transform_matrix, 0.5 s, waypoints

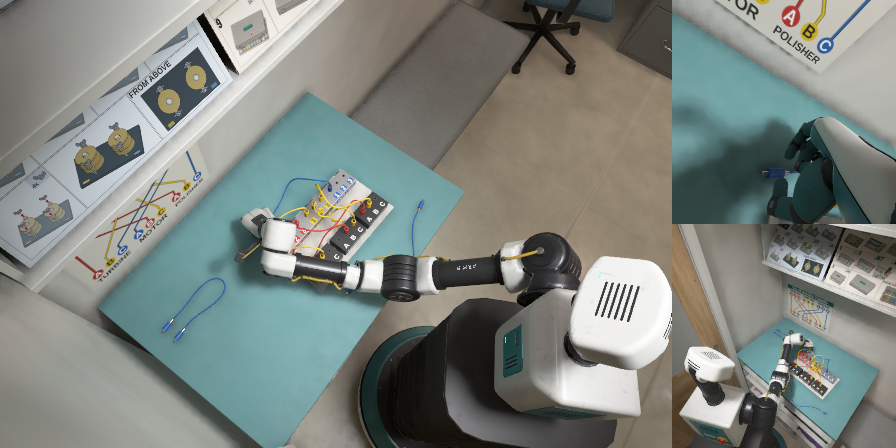R 678 -272 23, -1 0 -100, 73 -68 -1, 14, tips 17 27 106, 17 67 108, 6 43 74, -10 40 66, -21 40 59. Base. Camera 448 212 1272, 1 -41 -91, -99 -15 5
matrix: 0.681 0.732 -0.007 0.678 0.732 -0.681 0.000 -0.272 -0.005 -0.005 -1.000 0.023; gripper: 0.014; thumb: 0.017 0.027 0.106; index: 0.017 0.067 0.108; middle: 0.006 0.043 0.074; ring: -0.010 0.040 0.066; little: -0.021 0.040 0.059
base: 0.000 0.000 0.000

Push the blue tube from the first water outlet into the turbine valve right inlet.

matrix: 0.681 0.732 -0.005 0.678 0.732 -0.681 0.000 -0.271 -0.003 -0.003 -1.000 -0.001; index: 0.017 0.068 0.108
